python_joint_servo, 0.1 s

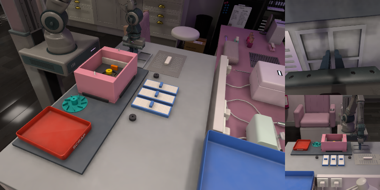R joints -26 26 -15 124 13 32 -89, 458 95 872, 0 0 -100, -100 0 0, 11. Torso joints 499. Base. Camera 804 -760 1399, -24 72 -65, 94 35 5
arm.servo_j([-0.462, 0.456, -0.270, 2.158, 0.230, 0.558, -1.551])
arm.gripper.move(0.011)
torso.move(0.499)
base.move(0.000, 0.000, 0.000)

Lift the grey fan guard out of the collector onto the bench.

arm.servo_j([-0.461, 0.460, -0.270, 2.156, 0.231, 0.556, -1.550])
arm.gripper.move(0.028)
